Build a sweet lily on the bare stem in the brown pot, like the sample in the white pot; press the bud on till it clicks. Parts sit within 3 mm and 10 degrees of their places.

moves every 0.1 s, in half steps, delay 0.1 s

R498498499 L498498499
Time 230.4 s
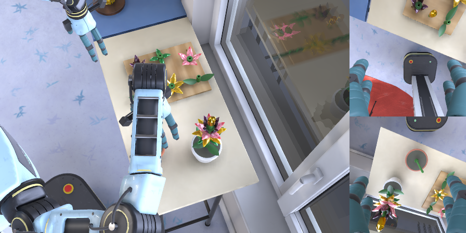C565 R491738356500600500437500577112t519434631i519566631m481566631r481434631e482697281 L438752431500600500563500423111t519566631i519434631m481434631r481566631e364710445

R498496499 L498494499
R498486499e500486503 L498486499e503486500
R498470499e500470503 L498470499e503472500
R497452498e500454503 L498454499e503456500
R497438498e499446504 L497438498e503446500
R497434498e499442504 L497434498e503442500
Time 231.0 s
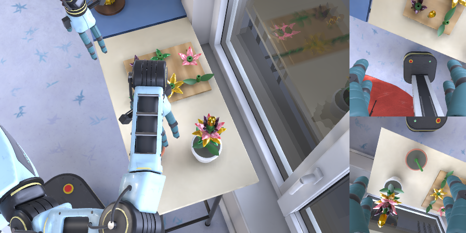C565 R491735356499600500437500577112t519434631i519566631m481566631r481434631e482693281 L438748431500600500563500423111t519566631i519434631m481434631r481566631e364707445

R498434499e499442504 L498434499e503440500
R498438499e499442504 L498438499e503442500
R498442499e500444503 L498442499e503444500
R498444499e500444503 L498442499e503444500
R497444498e500444503 L498444499e503444500
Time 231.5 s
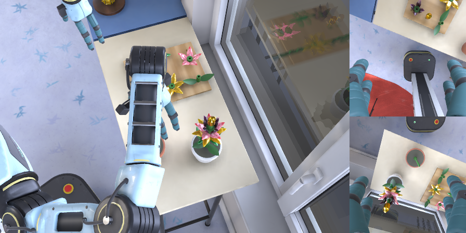C565 R491722356500600500437500577112t519434631i519566631m481566631r481434631e481681281 L438736431500600500563500423111t519566631i519434631m481434631r481566631e364695445

R497444498e500444503 L498442499e503444500
R497444498e500444503 L497444498e503444500
R498444499e502444504 L497444498e502446501
R498444499e502444504 L497444498e502444501
R498450499e503444502 L498450499e502446501
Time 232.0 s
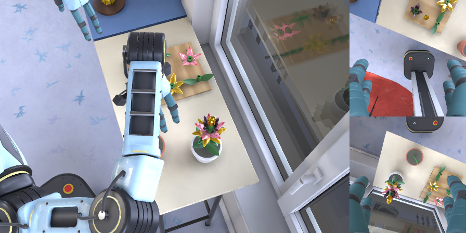C565 R491711356500600500437500577112t519434631i519566631m481566631r481434631e481670281 L438725431500600500563500423111t519566631i519434631m481434631r481566631e364684445

R498462499e503454502 L498462499e502454501
R498476499
hold
hold
L498496499
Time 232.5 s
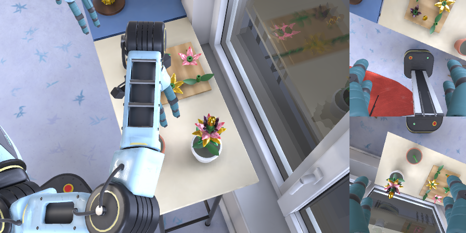C565 R491704356499600500437500577112t519434631i519566631m481566631r481434631e482662281 L438718431500600500563500423111t519566631i519434631m481434631r481566631e364676445

hold
hold
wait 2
L500502497498502499500
L503506492497510498500
L509514484492518494500e507526507
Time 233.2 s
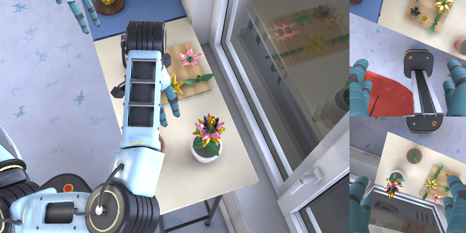C565 R491704356500600500437500577112t519434631i519566631m481566631r481434631e482662281 L438718431500600500563500422111t519566631i519434631m481434631r481566631e364676445

L516522477487528491500e509540511
L521532471480538486500e511560515
L524538466477548481500e510576517
L528544464473554476500e508590516
L528546464469558468500e502602514
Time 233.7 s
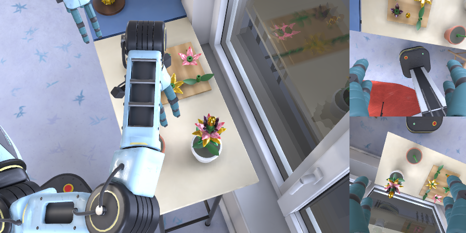C565 R491704356500600500437500577112t519434631i519566631m481566631r481434631e482662281 L442723426506599488543486411111t519566631i519434631m481434631r481566631e365684447

Re500500503 L526548470469558461500e493612510
L524548480469556454500e482624504
L519548494473552449500e472626497
L512552511476546444500e461628489
L502556528483540441500e447626482
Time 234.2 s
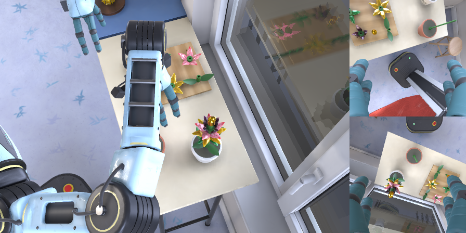C565 R491704356499600500437500577112t519434631i519566631m481566631r481434631e482662281 L448733420524590463498462408111t519566631i519434631m481434631r481566631e364706449

L490560545490530441500e437618475
L479564561499522443500e428612466
L467568574506516447500e420600460
L454572582514510453500e418586456
L443574587519504460500e415570454
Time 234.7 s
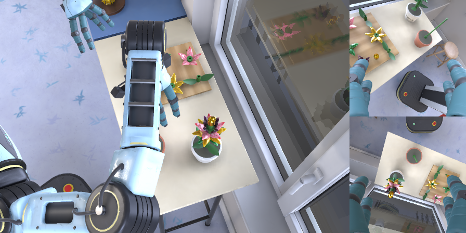C565 R491704356499600500437500577112t519434631i519566631m481566631r481434631e482662281 L446744431548574452466465413111t519566631i519434631m481434631r481566631e351729444

L434574586524502466500e418556454
L429570582529500474500e424544455
L429562572528500481500e430532460
L433554563528498488500e441522465
L441542551525498493500e453514474
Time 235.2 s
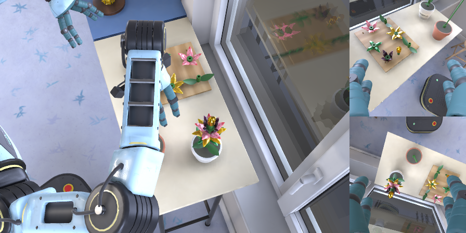C565 R491704356499600500437500577112t519434631i519566631m481566631r481434631e482662281 L434758448562569463459488409111t519566631i519434631m481434631r481566631e335740435

L453532538521500495500e465508480
L468520524514500498500e478504487
L482510512
hold
hold
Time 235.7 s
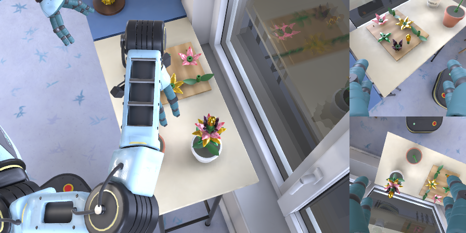C565 R491704356500600500437500577112t519434631i519566631m481566631r481434631e482662281 L426763454565570471460500409111t519566631i519434631m481434631r481566631e327742431

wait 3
L498498496
hold
L498498496
L498498496
hold
hold
B501499497
B504496485
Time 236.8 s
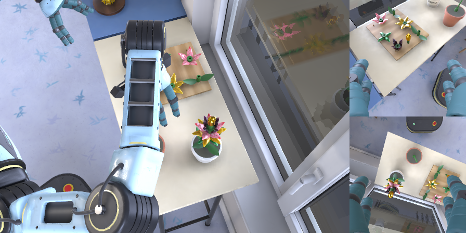C565 R491704356500600500437500577112t519434631i519566631m481566631r481434631e482662281 L426763454565571471460500409111t519566631i519434631m481434631r481566631e327742431

R500500497 B507492469
B511487453
B514484442
B515482435
B515481433
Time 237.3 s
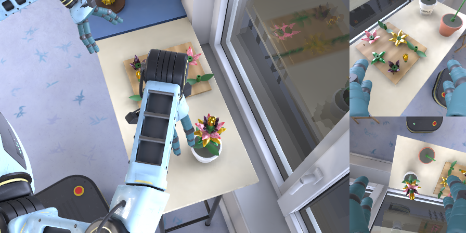C565 R502704336499600500449500586112t519434631i519566631m481566631r481434631e482662266 L454763443559571462446500416111t519566631i519434631m481434631r481566631e348742435

B515482436
B513485444
B510489457
B506493474
hold
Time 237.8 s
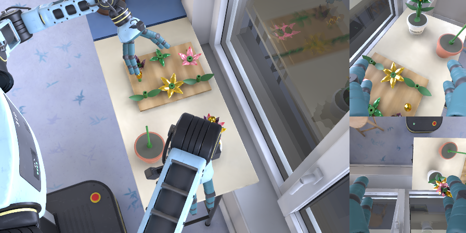C565 R512704307499600500468499595112t519434631i519566631m481566631r481434631e477662241 L486763421550571451430500429111t519566631i519434631m481434631r481566631e383742435

hold
hold
hold
hold
hold
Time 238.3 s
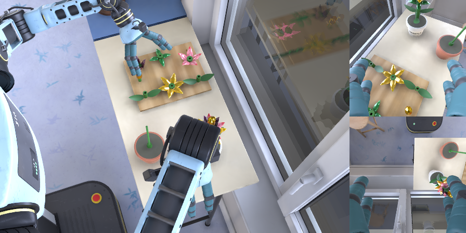C565 R511704307500600500469500595112t519434631i519566631m481566631r481434631e476662239 L486763421550571450430500429111t519566631i519434631m481434631r481566631e386742435

hold
hold
hold
hold
hold
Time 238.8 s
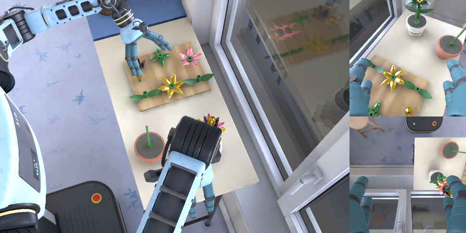C565 R512704306500600500469500595112t519434631i519566631m481566631r481434631e476662240 L487763421550571450430500429111t519566631i519434631m481434631r481566631e386742435

hold
L495518495t500492500i500508500m500508500r500492500
L490540489t500488500i500512500m500512500r500488500
L482572481t500489500i500511500m500511500r500488500
L479596476t500489500i500511500m500511500r500489500
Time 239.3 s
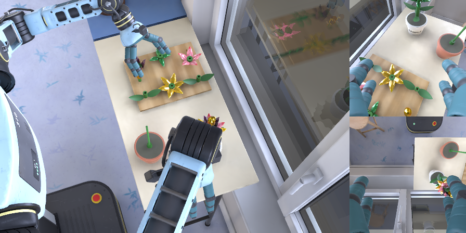C565 R512704306500600500469500595112t519434631i519566631m481566631r481434631e477662240 L486767420550571450429500429097t519556631i519443631m481443631r481557631e385743434

L474614473t500498500i500501500m500501500r500499500
L475618471t500494500i500510501m500510501r500490501
L478604474i500504500m500504500r500496500e480530466
L481584479e487526470
L487552486t500500499i500498499m500498499r500502499
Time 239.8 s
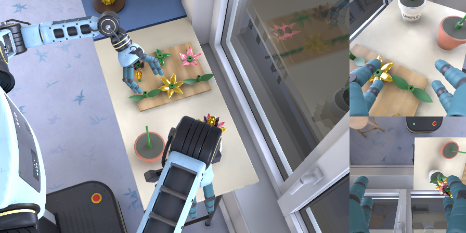C565 R512704306500600500469500595112t519434631i519566631m481566631r481434631e477662240 L482788415550571450429500429078t519547631i519453632m481453632r481547632e379748429

Lt500491500i500513500m500513500r500487500
Lt500499500i500502500m500502500r500498500
Lt500493500i500511500m500511500r500489500
Lt500504500i500496499m500496499r500504499
hold
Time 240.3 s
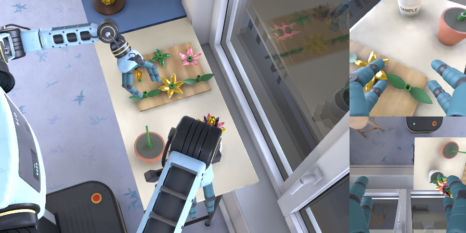C565 R512704306500600500469500595112t519434631i519566631m481566631r481434631e477662240 L481793414550571450430500429065t519541631i519460632m481460632r481540632e378750426

hold
hold
L498516499501502498500t500492500i500509500m500509500r500491500
L498532499t500489500i500513500m500513500r500487500
L499550498t500489500i500512500m500512500r500488500
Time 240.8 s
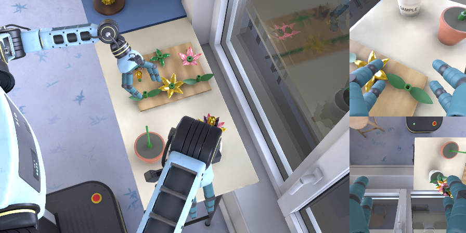C565 R512704306500600500469500595112t519434631i519566631m481566631r481434631e477662240 L481794414550571450429500429066t519541631i519459631m481459631r481541631e378750426

L498556499500502500500t500488500i500511500m500511500r500489500
L498552499t500496500i500505500m500505500r500495500
L498542499t500490498i500516497m500516497r500484497
L496528499t500496499i500505499m500505499r500495499
Lt500488497i500516496m500516496r500484496
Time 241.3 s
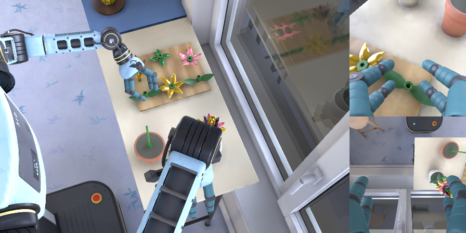C565 R512704306500600500469500595112t519434631i519566631m481566631r481434631e477662240 L481804414550570449428500430034t519527630i519476630m481476630r481524630e380753424

Lt500502501i500496501m500496501r500504501
Lr500506502
hold
hold
hold
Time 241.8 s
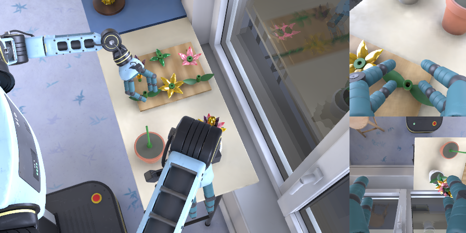C565 R512704306500600500469500595112t519434631i519566631m481566631r481434631e477662240 L481806414550571449428500430037t519527631i519474631m481474631r481526631e380753423

hold
L500498500
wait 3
L498496499
L499494498502498501500
hold
L498494499
L498496499500500500500
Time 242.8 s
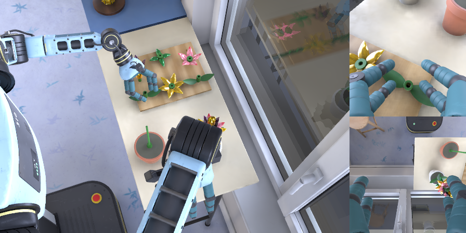C565 R512704306500600500469500595112t519434631i519566631m481566631r481434631e477662240 L481805414550571450429500430038t519527631i519473631m481473631r481527631e380753424

L498498499
hold
hold
Lm500507501r500492500
Lm500510499r500489498
Lm500510498r500489498
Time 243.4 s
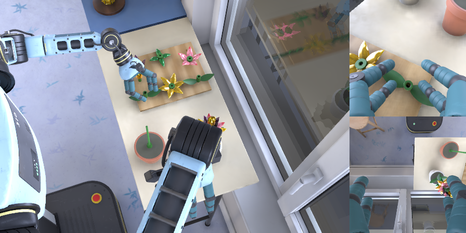C565 R512704306500600500469500595112t519434631i519566631m481566631r481434631e477662240 L481805414550571450429500430038t519527631i519473631m481476631r481523631e380753424

Lm500511497r500489497
Lm500509498r500491498
Lm500508498r500491498
Lm500508498r500491497
Lm500509498r500491497
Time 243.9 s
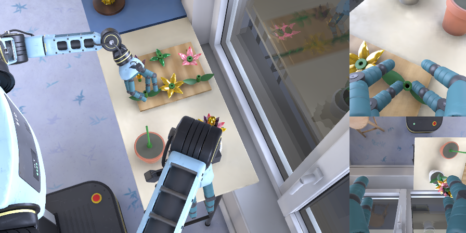C565 R512704306500600500469500595112t519434631i519566631m481566631r481434631e477662240 L481805414550571450429500430038t519527631i519473631m481486629r481513630e380753424

hold
hold
L498480499
L498458499
L497424495e490484516
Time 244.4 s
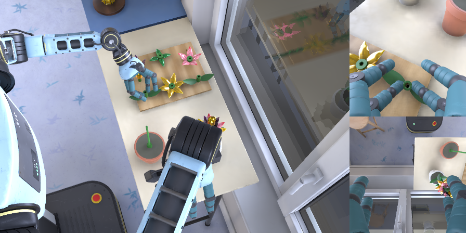C565 R512704306500600500469500595112t519434631i519566631m481566631r481434631e477662240 L481804414550571450429500430038t519527631i519473631m481487630r481513630e380753424

L499396489e490478522
L499374479e493476525
L501362465
L503362449
L504364435
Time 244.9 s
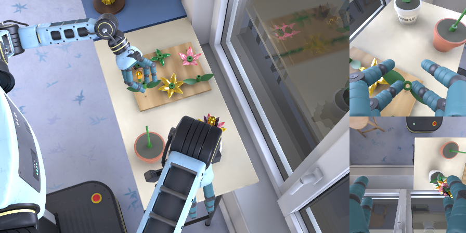C565 R512704306500600500469500595112t519434631i519566631m481566631r481434631e477662240 L481782411550571451429501429038t519527631i519473631m481487630r481513630e378748428

L505370423
L506376413e542490515
L507384403e555496510
L507392394498502499500e569502505
L510410383e581506498
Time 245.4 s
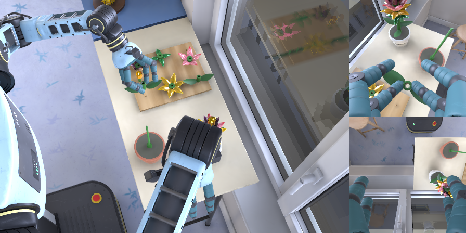C565 R512704306500600500469500595112t519434631i519566631m481566631r481434631e477662240 L483757395550571451429501429038t519527631i519473631m481487630r481513630e383745433

L510430373e588514486
L510458366e588520471
L510482366e582526461
L509500385e564526459
L507508411e546522464
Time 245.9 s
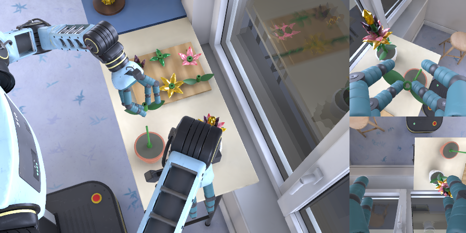C565 R512704306500600500469500595112t519434631i519566631m481566631r481434631e477662240 L485747370549571450429500430038t519527631i519473631m481487630r481513630e399747430

L502508445
hold
hold
hold
hold
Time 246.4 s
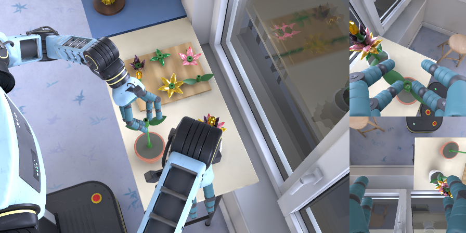C565 R512704306500600500469500595112t519434631i519566631m481566631r481434631e477662240 L486748361549571450429500430038t519527631i519473631m481487630r481513630e405750425

hold
hold
L498500499
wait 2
L498502499
L498506499
L496508499
L496510499
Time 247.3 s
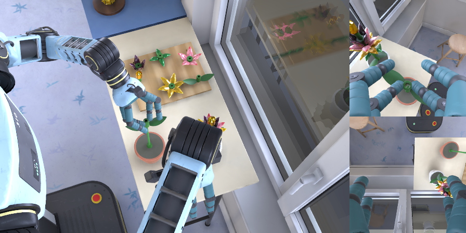C565 R512704306500600500469500595112t519434631i519566631m481566631r481434631e477662240 L486749361549571450429500430038t519527631i519473631m481487630r481513630e405750425

L496510499
L496510499
L498510499
L498512499
hold
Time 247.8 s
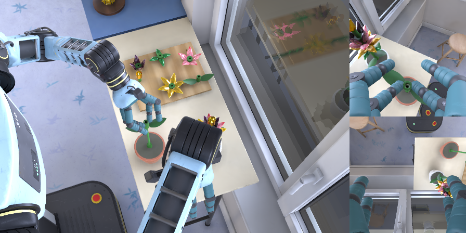C565 R512704306500600500469500595112t519434631i519566631m481566631r481434631e477662240 L486751361549571450429500430038t519527631i519473631m481487630r481513630e404751425

L498506499
hold
hold
hold
L498520499
L498542499
